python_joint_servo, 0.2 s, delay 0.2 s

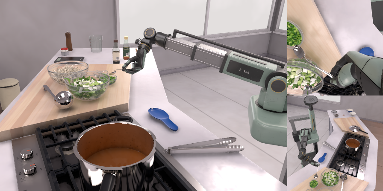R joints 12 101 135 135 44 -90 130, 789 22 198, 59 79 -17, -34 5 -94, 0, tips 16 42 124, 25 54 125, 7 53 124, -10 44 56. Torso joints 628. Camera 320 1250 637, 26 -87 -41, -96 -29 1
arm.servo_j([0.204, 1.756, 0.135, 0.135, 0.774, -1.571, 2.262])
arm.gripper.move(0.000)
arm.move_thumb(0.016, 0.042, 0.124)
arm.move_index(0.025, 0.054, 0.125)
arm.move_middle(0.007, 0.053, 0.124)
arm.move_ring(-0.010, 0.044, 0.056)
torso.move(0.628)

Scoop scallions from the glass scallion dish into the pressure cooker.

arm.servo_j([0.206, 1.762, 0.141, 0.141, 0.803, -1.594, 2.296])
arm.move_thumb(0.017, 0.060, 0.117)
arm.move_index(0.022, 0.044, 0.121)
arm.move_middle(0.006, 0.047, 0.121)
